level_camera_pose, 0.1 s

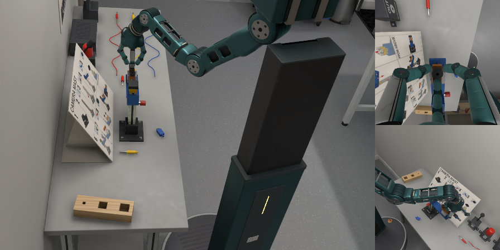R -97 1130 1565, 2 100 -3, 91 -3 -41, 31, tips 0 -24 152, 21 12 152, -21 12 152. Base. Camera 1360, 8 68 73, 99 -12 0
R476783641502600497591497459031t500500500i500500500m500500500 B500500500

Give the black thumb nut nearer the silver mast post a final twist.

R476778640502600497594497466023t500505500i496497500m504498500
